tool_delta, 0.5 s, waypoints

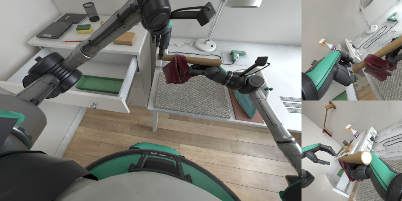R 163 316 322, -99 10 -8, -8 0 100, 0, tips 15 41 125, 22 51 126, 4 47 125, -13 47 122, -27 49 109. L 42 246 360, 1 99 12, -23 12 -96, 38, tips 14 -19 125, 23 -74 127, 4 -71 126, -13 -72 122, -28 -75 110. Base. Camera 534, -2 87 49, 100 2 0

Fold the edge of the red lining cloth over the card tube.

R500500500t502516494i498490496m501496498r500500500l500500500 L506488505496500503511t501505500i498495499m500492499r500493499l501494499 B500500500
